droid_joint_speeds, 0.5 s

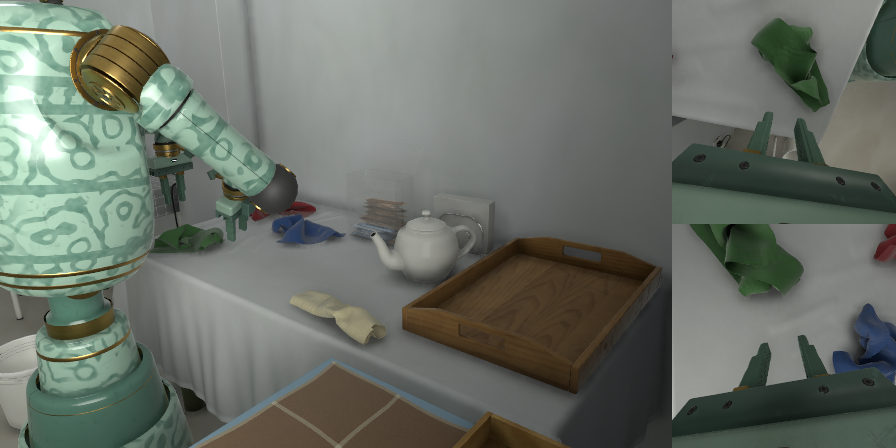R joints 49 16 -73 95 67 -83 -12, 425 42 61, 17 36 -92, 93 24 26, 39. L joints 49 55 -62 120 98 -111 4, 382 251 125, 1 0 -100, -100 0 -1, 31. Torso joints 346. Base. Camera -338 -1048 495, 68 66 -31, 68 -73 -5

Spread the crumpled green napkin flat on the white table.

[0.01, -0.21, 0.00, -0.31, 0.01, 0.20, -0.26, 0.65, 0.00, 0.01, 0.00, -0.01, 0.00, 0.00, -0.01, 0.72, 0.000, 0.000, 0.000, 0.000]
